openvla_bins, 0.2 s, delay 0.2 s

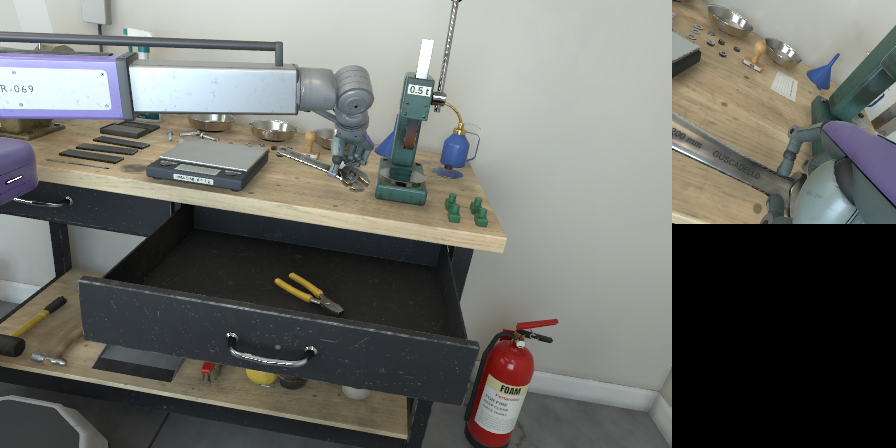R 4 -104 1046, -23 87 43, 31 -35 88, 1, tips 20 29 108, 26 58 102, 7 32 70, -8 29 64, -17 31 56. Camera 1298, 12 -91 -40

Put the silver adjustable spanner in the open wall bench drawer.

106 137 100 127 133 130 0 129 128 127 128 129 129 128 128 128 128 128 128 128 128 128
